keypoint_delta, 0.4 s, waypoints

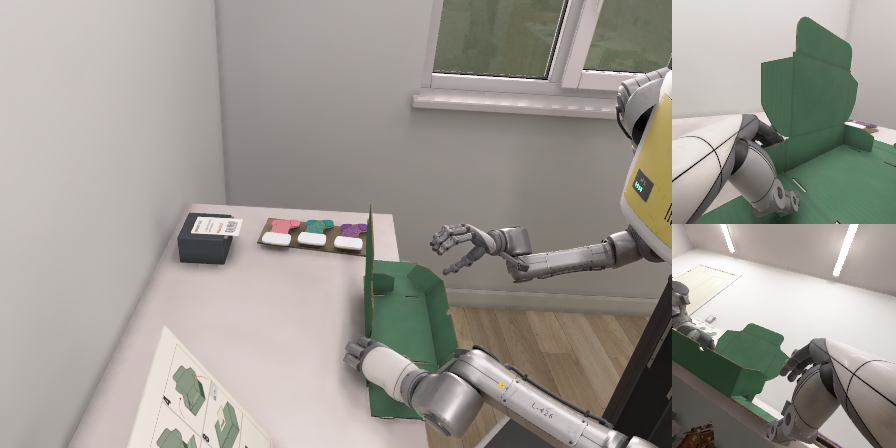R 310 751 1061, -81 44 -38, -42 -90 -14, 66, tips 12 10 134, 25 92 136, 7 92 136, -11 92 132. L 130 768 747, 2 69 72, 90 31 -32, 58, tips 13 -17 134, 25 -91 135, 6 -92 135, -11 -92 131. Base. Camera 1598, 3 53 85, 100 -6 0

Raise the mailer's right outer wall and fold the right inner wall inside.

R505571490467476520485458532t500499500r500500500 L503515502512508495481492508t497520499i500503500m501500500r500500500 B500500500
